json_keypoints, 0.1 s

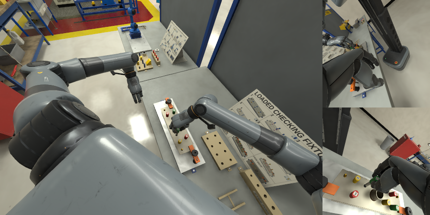R 361 98 143, 0 0 -100, -69 72 0, 10, tips 17 32 123, 25 60 125, 6 58 124, -13 42 57. L 401 430 144, 0 0 -100, 50 87 1, 42, tips 17 -17 124, 26 -76 125, 6 -76 124, -13 -40 66. Base. Camera 109 40 728, 46 31 -83, 56 -83 0
{"right": {"points": [361.7, 98.5, 263.3, 371.7, 87.3, 143.3, 350.7, 109.0, 143.3], "thumb": [16.9, 32.4, 123.1], "index": [24.6, 59.6, 124.8], "middle": [5.6, 58.5, 124.2], "ring": [-13.5, 41.8, 56.7]}, "left": {"points": [400.7, 429.6, 263.9, 416.6, 457.2, 144.0, 385.5, 403.2, 143.7], "thumb": [17.2, -17.4, 123.9], "index": [26.2, -76.3, 124.7], "middle": [5.6, -76.0, 124.5], "ring": [-13.1, -40.1, 66.5]}, "base": [0.0, 0.0, 0.000]}

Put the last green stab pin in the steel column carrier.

{"right": {"points": [363.2, 98.3, 258.2, 369.7, 90.9, 138.2, 355.8, 105.3, 138.2], "thumb": [18.7, 47.6, 118.5], "index": [23.6, 50.6, 121.8], "middle": [5.6, 52.0, 121.7], "ring": [-13.2, 41.0, 57.2]}, "left": {"points": [400.6, 429.3, 264.0, 416.5, 457.0, 144.2, 385.4, 402.9, 143.8], "thumb": [17.6, -16.8, 123.7], "index": [26.0, -76.7, 124.7], "middle": [5.6, -76.3, 124.0], "ring": [-13.3, -40.5, 66.0]}, "base": [0.0, -0.1, 0.000]}
